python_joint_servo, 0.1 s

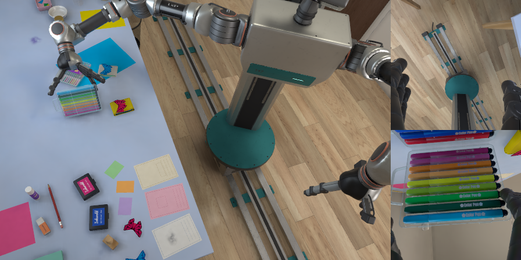R joints 109 113 -127 60 -18 74 -16, 346 -766 131, 77 47 -43, -52 85 0, 126, tips 0 -94 134, 23 68 148, 0 103 129, -23 103 128. L joints 123 12 -122 45 -51 98 -63, 661 129 368, 0 0 -100, 0 -100 0, 126, tips 0 76 145, 23 -74 147, 0 -74 147, -23 -74 147. Torso joints 570. Base. Camera 1004 -279 1115, -52 0 -86, -19 98 11
right.servo_j([1.897, 1.966, -2.220, 1.051, -0.321, 1.299, -0.273])
right.gripper.move(0.126)
right.move_thumb(0.000, -0.094, 0.134)
right.move_index(0.023, 0.068, 0.148)
right.move_middle(0.000, 0.103, 0.129)
right.move_ring(-0.023, 0.103, 0.128)
left.servo_j([2.151, 0.205, -2.125, 0.784, -0.889, 1.707, -1.106])
left.gripper.move(0.126)
left.move_thumb(0.000, 0.076, 0.145)
left.move_index(0.023, -0.074, 0.147)
left.move_middle(0.000, -0.074, 0.147)
left.move_ring(-0.023, -0.074, 0.147)
torso.move(0.570)
base.move(0.000, 0.000, 0.000)

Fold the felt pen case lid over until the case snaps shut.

right.servo_j([1.802, 1.960, -2.134, 1.049, -0.418, 1.287, -0.237])
right.move_thumb(0.000, -0.095, 0.133)
right.move_index(0.023, 0.069, 0.148)
right.move_middle(0.000, 0.105, 0.126)
right.move_ring(-0.023, 0.103, 0.129)
left.servo_j([2.150, 0.202, -2.126, 0.781, -0.889, 1.708, -1.107])
